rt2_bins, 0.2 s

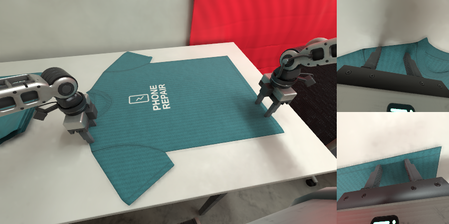R 406 -480 814, 0 0 -100, -99 11 0, 56. L 473 145 815, 0 0 -100, 99 -11 0, 56. Base. Head -16 50. Camera 114 -21 1275, 62 -18 -77, -28 -96 0

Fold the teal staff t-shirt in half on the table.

0 128 128 126 128 128 128 126 128 128 126 128 128 128 125 128 128 128 128 128
